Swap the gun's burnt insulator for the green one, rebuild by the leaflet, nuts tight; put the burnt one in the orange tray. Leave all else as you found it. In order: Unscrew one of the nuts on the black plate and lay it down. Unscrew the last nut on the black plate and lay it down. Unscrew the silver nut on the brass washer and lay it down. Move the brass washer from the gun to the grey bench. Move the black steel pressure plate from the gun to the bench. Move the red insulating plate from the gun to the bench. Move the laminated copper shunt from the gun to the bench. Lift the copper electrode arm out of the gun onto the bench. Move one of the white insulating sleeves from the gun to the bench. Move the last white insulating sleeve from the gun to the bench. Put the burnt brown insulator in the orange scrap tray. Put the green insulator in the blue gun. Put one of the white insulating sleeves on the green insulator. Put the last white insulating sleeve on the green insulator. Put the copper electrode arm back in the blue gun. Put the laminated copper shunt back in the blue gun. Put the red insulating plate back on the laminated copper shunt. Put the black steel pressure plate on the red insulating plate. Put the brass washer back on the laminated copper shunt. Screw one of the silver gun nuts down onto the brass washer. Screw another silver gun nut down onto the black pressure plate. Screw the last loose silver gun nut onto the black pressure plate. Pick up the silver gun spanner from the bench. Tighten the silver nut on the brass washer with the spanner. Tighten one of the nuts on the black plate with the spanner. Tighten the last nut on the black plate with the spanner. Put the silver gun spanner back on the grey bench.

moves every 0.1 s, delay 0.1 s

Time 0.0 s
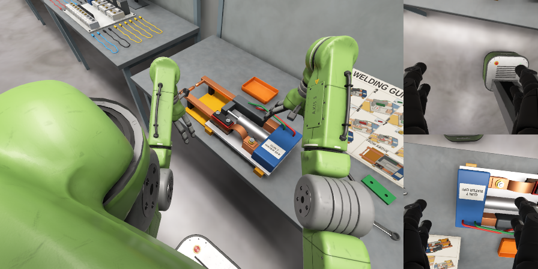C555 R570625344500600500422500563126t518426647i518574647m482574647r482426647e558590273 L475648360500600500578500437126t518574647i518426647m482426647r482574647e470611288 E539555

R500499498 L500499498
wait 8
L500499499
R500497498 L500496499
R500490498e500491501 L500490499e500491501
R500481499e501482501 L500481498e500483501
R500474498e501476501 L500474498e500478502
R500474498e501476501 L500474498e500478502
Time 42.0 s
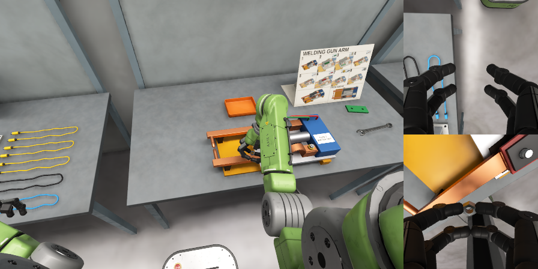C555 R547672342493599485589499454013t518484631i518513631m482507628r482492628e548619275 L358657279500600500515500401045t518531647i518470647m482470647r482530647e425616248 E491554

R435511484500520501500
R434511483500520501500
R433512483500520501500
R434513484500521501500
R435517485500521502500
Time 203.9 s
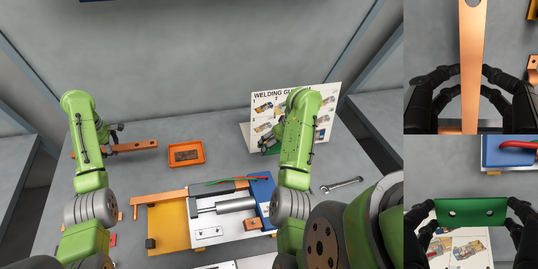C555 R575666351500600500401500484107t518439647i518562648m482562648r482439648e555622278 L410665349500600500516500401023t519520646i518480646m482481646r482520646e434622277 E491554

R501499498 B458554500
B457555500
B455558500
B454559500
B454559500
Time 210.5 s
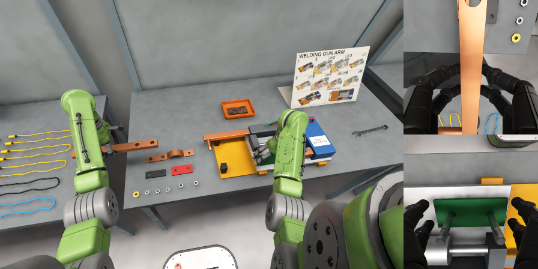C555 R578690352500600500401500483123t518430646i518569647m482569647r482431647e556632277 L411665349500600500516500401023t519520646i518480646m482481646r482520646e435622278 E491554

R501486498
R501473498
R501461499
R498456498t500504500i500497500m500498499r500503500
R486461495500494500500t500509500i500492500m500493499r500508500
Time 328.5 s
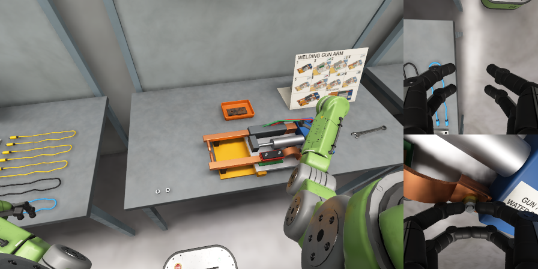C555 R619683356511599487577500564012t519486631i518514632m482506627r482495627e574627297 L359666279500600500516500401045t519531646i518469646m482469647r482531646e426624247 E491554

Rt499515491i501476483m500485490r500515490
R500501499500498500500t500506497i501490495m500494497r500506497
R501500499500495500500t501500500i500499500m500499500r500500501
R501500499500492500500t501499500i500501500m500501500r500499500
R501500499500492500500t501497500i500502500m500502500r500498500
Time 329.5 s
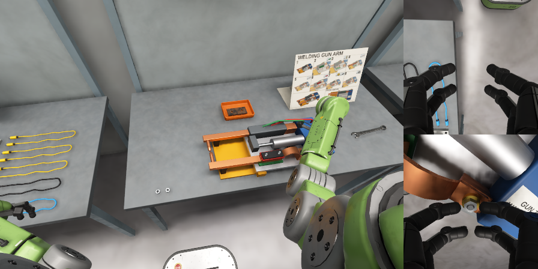C555 R620683356512598488570500571027t519479631i518521631m482516629r482484629e574628297 L359666279500600500516500401045t519531646i518469646m482469647r482531646e425624247 E491554

Rm500504501r500496501
R500498499r500498501
R500489499i500499500
R498478499500499500500
R487473498500491500500
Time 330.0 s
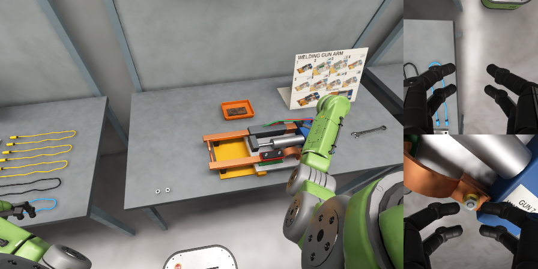C555 R620681356512598488570500571026t519479630i518521631m482520630r482480631e574628297 L359666279500600500516500401045t519531646i518469646m482469647r482531646e425624247 E491554

R471475495500481500500
R453486492499469500500
R440495490499460500500
R433502490499455500500
R432503490499454501500
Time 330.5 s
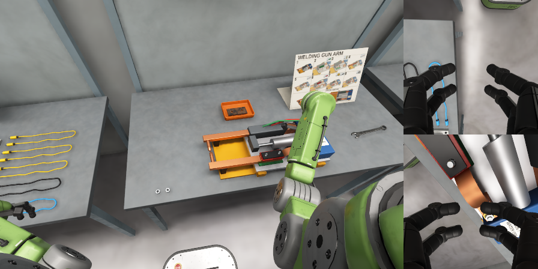C555 R599673353517598496529499596026t519479630i518521631m482520630r482480631e563632289 L359666279500600500516500401045t519531646i518469646m482469647r482531646e426624247 E491554

R434504493499454501500
R434504498499453501500
R434504506499453500500
R433505513499454501500
R431507511500455501500
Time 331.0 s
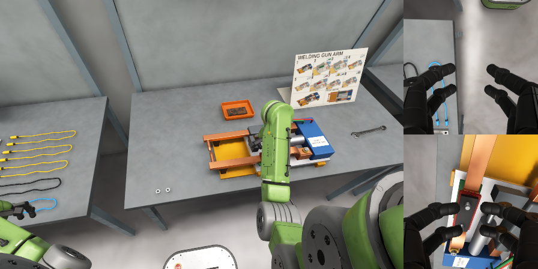C555 R565674354516598509450501587026t519479630i518521631m482520630r482480631e550637276 L359666279500600500516500401045t519531646i518469646m482469647r482531646e426624248 E491554

R429507503500457501500
R428508492500458501500
R429509484500458502500
R432510475500458502500
R435509470500458501500
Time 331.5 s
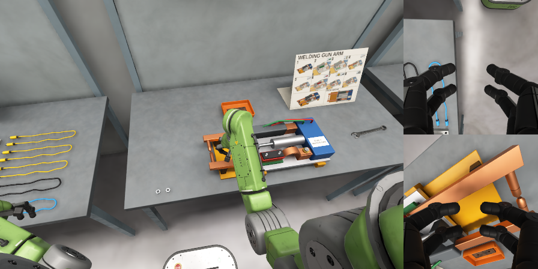C555 R529679352506598516404501529026t519479630i518521631m482520630r482480631e543639271 L359666279500600500516500401045t519531646i518469646m482469647r482531646e426624247 E491554

R439510464500458501500
R443511462500458501500
R443513468499458501500
R440514477499458501500
R438518482499457502500
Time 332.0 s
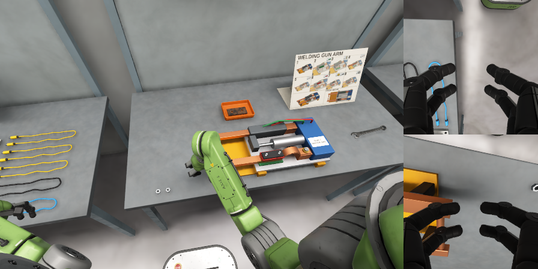C555 R495685336493599515413501451026t519479630i518521631m482520630r482480631e540641263 L359666279500600500516500401045t519531646i518469646m482469647r482531646e426624248 E491554

R438521482500456502500
R440523481500457502500
R441523480500457501500
R442523480500458501500
R444521481500459502500
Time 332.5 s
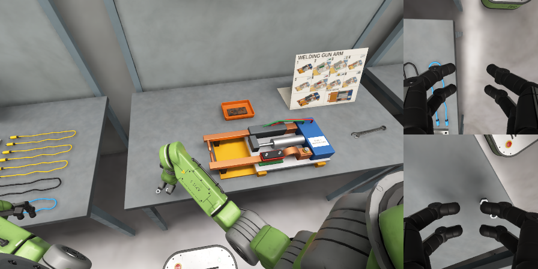C555 R464697326485599505470501404026t519479630i518521631m482520630r482480631e529640269 L359666279500600500516500401045t519531646i518469646m482469647r482531646e426624247 E491554

R452518484500466502500
R464513488500474502500
R480507493500485501500
hold
R500500499500499501500
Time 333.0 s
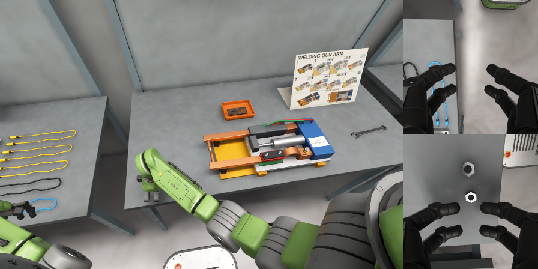C555 R448703321484599499509500400026t519479630i518521631m482520630r482480631e519637274 L359666279500600500516500401045t519531646i518469646m482469647r482531646e427624247 E491554

hold
R501500499
R502506498500499500500
R503513498500498500500
R503518498500498500500
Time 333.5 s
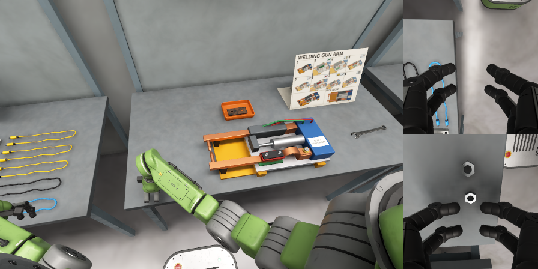C555 R448706321483599498511500401026t519479630i518521631m482520630r482480631e519637274 L359666279500600500516500401045t519531646i518469646m482469647r482531646e426624247 E491554

R501516499
R502511498
R501503499
hold
Rt499503500i500498500m500498500r500502500
Rt499505500i500495500m500496500r500505500
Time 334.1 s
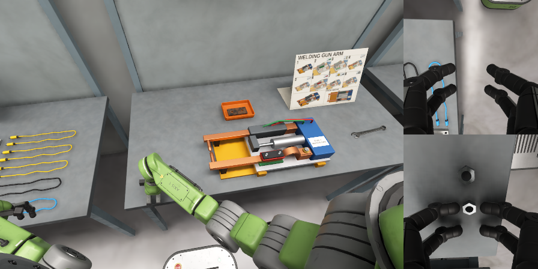C555 R448710321483599498511500401025t519479630i518520630m482520630r482480631e519637274 L359666279500600500516500401045t519531646i518469646m482469647r482531646e426624248 E491554

Rt500505500m500496500r500505500
Rt500504500i500495500m500496500r500505500
Rt500503500i500495500m500496500r500505500
Rt500498500i500500501m500496500r500505500
Ri500501500m500496500r500504500
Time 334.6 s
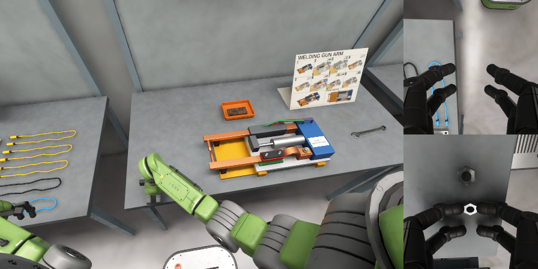C555 R448710321483599498511500401015t518485631i518515630m482515630r482486631e519637274 L359666279500600500516500401045t519531646i518469646m482469647r482531646e426624247 E491554

Rt500500499i500499500m500499500r500501500
Rt500504499i500495498m500498499r500503498
R501499499t500506498i500491497m500494497r500506496
R501495499t500506498i500491496m500493496r500507496
R501490500t500506497i500491496m500494497r500506497
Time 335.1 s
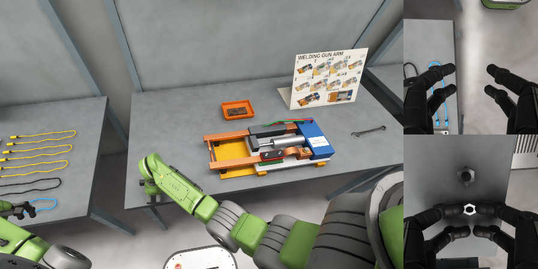C555 R449710320483599498511500401013t518485630i518513630m482509628r482493628e519637274 L359666279500600500516500401045t519531646i518469646m482469647r482531646e426624247 E491554

R504482500500499501500t500507497i500491496
R511476501500497500500
R527474505500491500500
R543475509500486500500
R555476510500482500500
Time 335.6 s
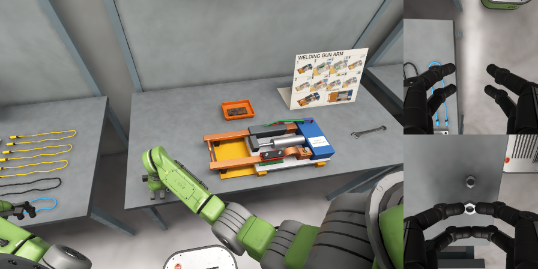C555 R458699323483598496522500403012t518485630i518513631m482507628r482495627e526638272 L359666279500600500516500401045t519531646i518469646m482469647r482531646e427624247 E491554

R560475511500480499500
R561474512499479499500
R561474512499479499500
R562477513500479499500
R563481513500479499500
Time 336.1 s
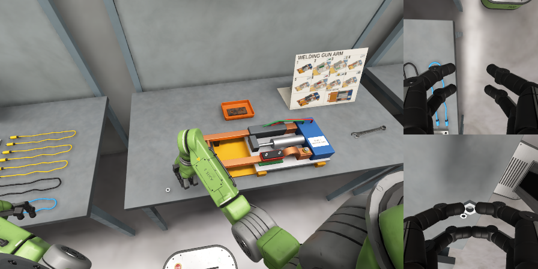C555 R488686328484598491555501416012t518485630i518513631m482507628r482495627e537637269 L359666279500600500516500401045t519531646i518469646m482469647r482531646e426624247 E491554

R565484513500479499500
R566487513499479499500
R567490513499480498500
R567490514500480498500
R566490514500479499500
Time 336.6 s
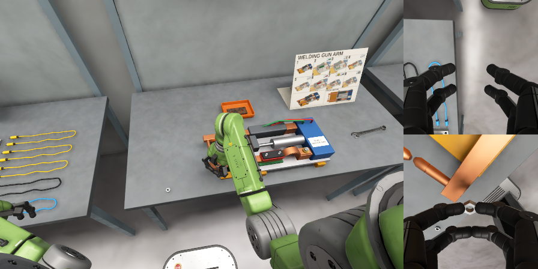C555 R521679335489598486581501441012t518485630i518513631m482507628r482495627e544630269 L359666279500600500516500401045t519531646i518469646m482469647r482531646e426624247 E491554

R566490514500479499500
R566491513500479499500
R566491513500480499500
R567492514500480499500
R568493515500480498500
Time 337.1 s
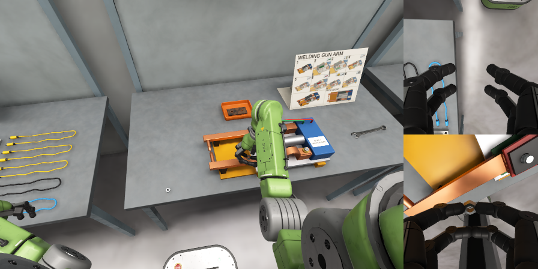C555 R554675343494598483596501473012t518485630i518513631m482507628r482495627e550621277 L359666279500600500516500401045t519531646i518469646m482469647r482531646e426624248 E491554

R566494514500480498500
R564495514501480499500
R554498511501483499500
R541502509500487499500
R525509505500492499500
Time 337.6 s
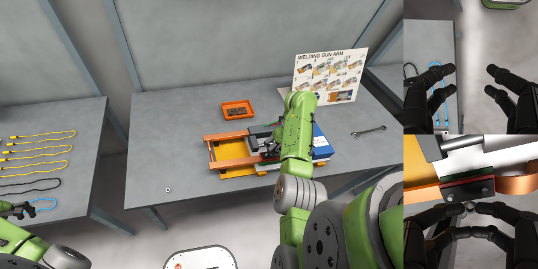C555 R582674349500598482600501503012t518485630i518513631m482507628r482495627e559615286 L359666279500600500516500401045t519531646i518469646m482469647r482531646e425624247 E491554

R512513502
R503511499
R501504499
hold
Re499487499
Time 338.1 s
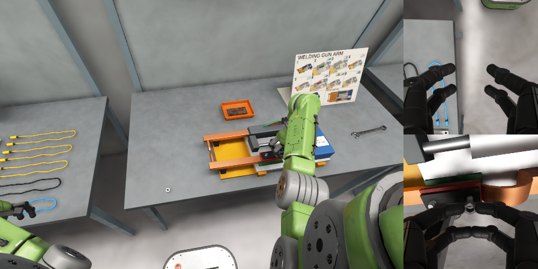C555 R585678350501598482600500506012t518485630i518513631m482507628r482495627e560616288 L359666279500600500516500401045t519531646i518469646m482469647r482531646e426624247 E491554

Re499487499
hold
hold
R500502499
R500504500
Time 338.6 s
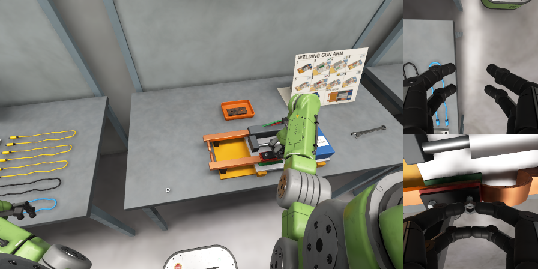C555 R585678350501598482600500506012t518485630i518513631m482507628r482495627e560614288 L359666279500600500516500401045t519531646i518469646m482469647r482531646e426624247 E491554

R500506500
R500505500
R500503499
hold
hold
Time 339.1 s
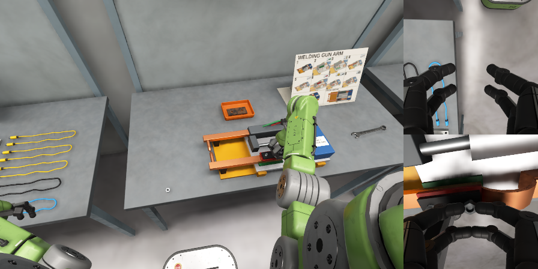C555 R585680350501598482600500506012t518485630i518513631m482507628r482495627e560615288 L359666279500600500516500401045t519531646i518469646m482469647r482531646e426624247 E491554

hold
R500500499500501500500
R500501499500506500500
R498501499500525500500
R495501500501545500500
R494501501501557500500
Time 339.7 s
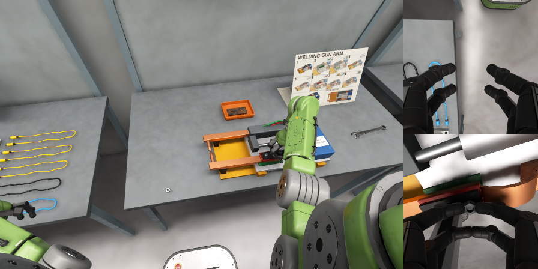C555 R584681350496598483596500473012t518486630i518513631m482507628r482495627e561617288 L359666279500600500516500401045t519531646i518469646m482469647r482531646e426624247 E491554

R494500502500560500500
R495500504500559500500
R496500505500559500500
R498500506500560501500e500513491
R499500506500560501500
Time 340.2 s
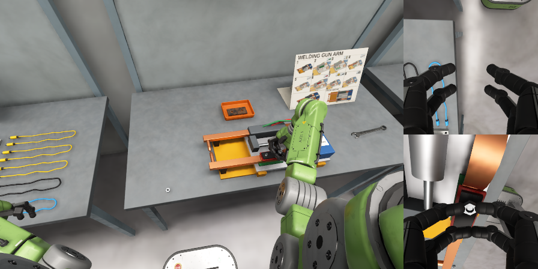C555 R581681353484599494535500406012t518485630i518513631m482507628r482495627e561623285 L359666279500600500516500401045t519531646i518469646m482469647r482531646e426624247 E491554

R501500506500560500500
R502500506500559500500
R504501506500560500500
R505501505500560500500
R507500503500560500500
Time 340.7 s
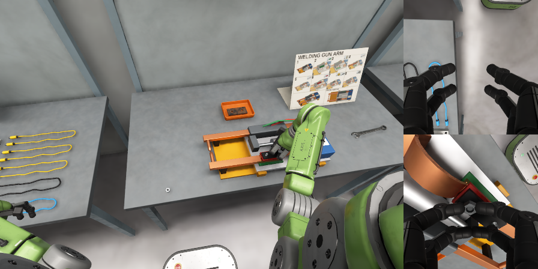C555 R582680357488599512428500431012t518485630i518513631m482507628r482495627e560631280 L359666279500600500516500401045t519531646i518469646m482469647r482531646e426624247 E491554

R507500502501560500500
R508501501500559500500
R508501499500559500500
R508501498500560500500
R508500496500560500500
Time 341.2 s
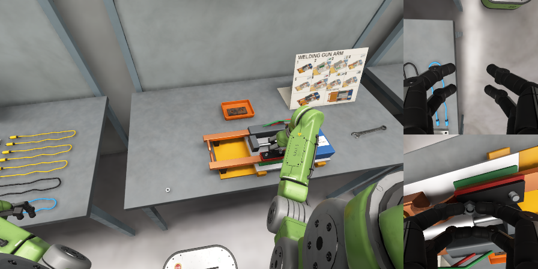C555 R586681358505599516404500528012t518486630i518513631m482507628r482495627e557635277 L359666279500600500516500401045t519531646i518469646m482469647r482531646e426624247 E491554

R507500495500560500500
R506500493500559500500
R505500492500559500500
R504500492500560500500
R502500491500560500500
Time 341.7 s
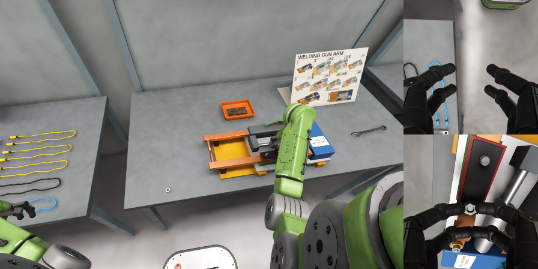C555 R589681355517599504478500597012t518486630i518514631m482507628r482495627e557636281 L359666279500600500516500401045t519531646i518469646m482469647r482531646e426624247 E491554

R500500491500559500500
R499500492500559500500
R498500492500555500500t500504498i500492496m500498499r500502499
R499499494500535500500t500501499i500497499m500499500r500501500
Rt500499500i500501500m500501500r500499500
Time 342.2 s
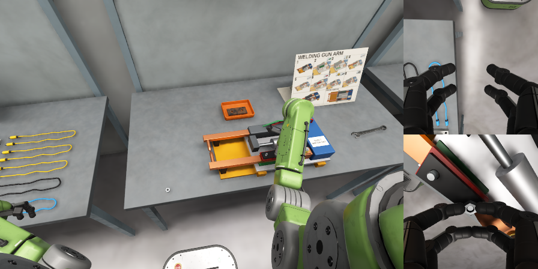C555 R588681351513599490562500578012t518486630i518514631m482507628r482495628e558635285 L359666279500600500516500401045t519531646i518469646m482469647r482531646e426624247 E491554

R501499498500500500500t500499500i500501500m500501500
R501499499500493500500t500498500i500502500m500502500r500498500
R503499502500474500500t500498500i500502500m500503500r500497500
R503499505500453500500t500495500i500505500m500507501r500492501
R502499507500441500500i500506499m500509501r500489501
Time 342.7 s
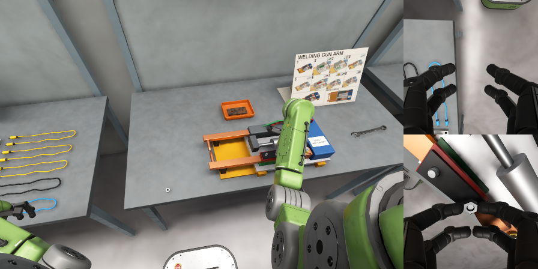C555 R589680352516599493537500593020t518482630i518518631m482511628r482490628e557635284 L359666279500600500516500401045t519531646i518469646m482469647r482531646e425624247 E491554

R501499508500439500500i500504499m500508502r500490502
R500499507501439500500i500501499m500506501
R498499507501438500500i500499500m500503501r500496501
R496499506501439500500r500498501
R495500505500439500500
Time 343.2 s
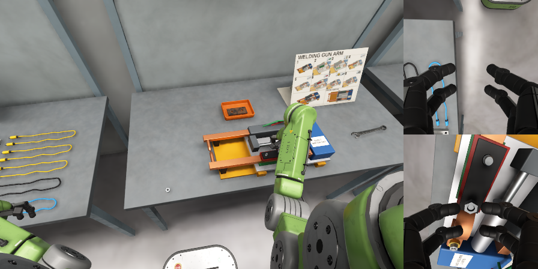C555 R588680357513599511435500576026t518479630i518521630m482520630r482480630e557636279 L359666279500600500516500401045t519531646i518469646m482469647r482531646e426624247 E491554

R494500504500439500500
R493500502500439500500
R492499500500439500500
R492499498500439500500
R493499497500438500500
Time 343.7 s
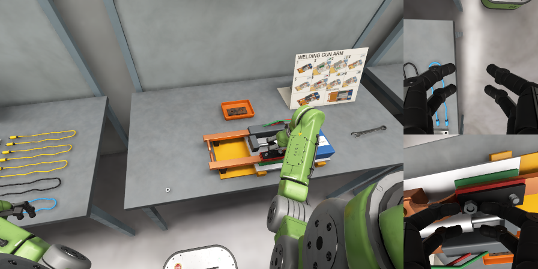C555 R584680358497599516402500478026t518479630i518521631m482520630r482480631e558634278 L359666279500600500516500401045t519531646i518469646m482469647r482531646e426624247 E491554

R493499495500438500500
R494499494500439501500
R495500492500439501500
R497499492500439500500
R499499491501439500500
